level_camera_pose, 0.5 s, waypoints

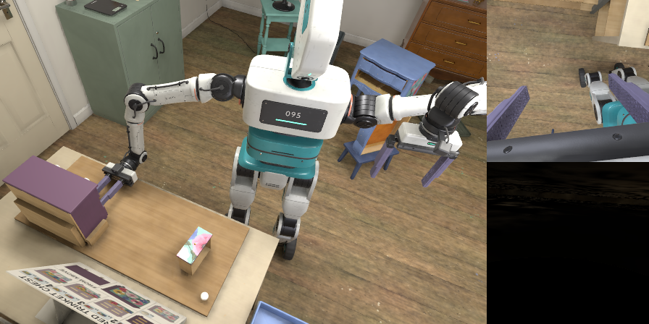R -464 1038 669, -40 0 -91, 91 -7 -40, 42. L 476 639 532, 0 100 0, -99 0 16, 128. Base. Camera 1106, 6 75 65, 100 -8 0
R384760417460500409591493460042 L619660383500600500401500516128 B500500500

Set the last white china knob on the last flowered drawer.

R385759420459500409591492460042
